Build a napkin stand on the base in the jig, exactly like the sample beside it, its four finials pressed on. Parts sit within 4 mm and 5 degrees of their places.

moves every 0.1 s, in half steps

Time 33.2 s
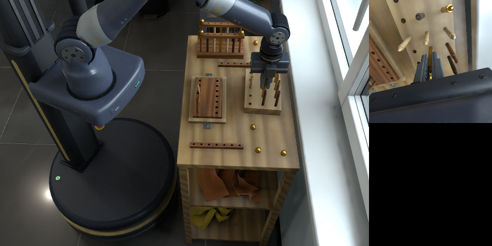C554 R557725452500600500600500494008e487619454

R422484506
R404496509
R397496508
R397496508
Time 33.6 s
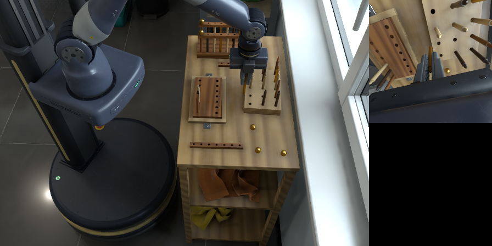C554 R538723453500600500600500494008e476608455

R397498508
R397498508
R399498509
R411498507
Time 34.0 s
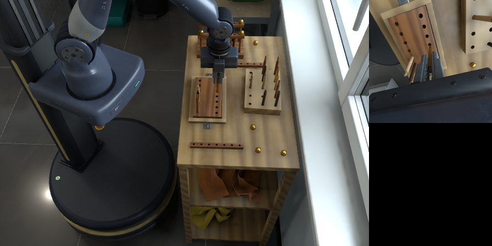C554 R519723455500600500600500494008e464599456

R424498507
R443498505
R462498502
R480498500
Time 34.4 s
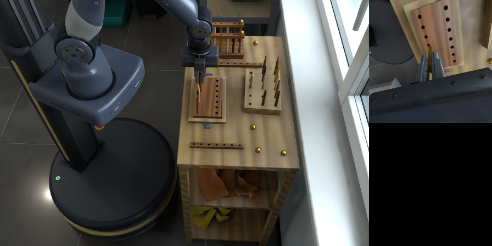C554 R504723456500600500600500494008e456595456

hold
hold
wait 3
R500500500
hold
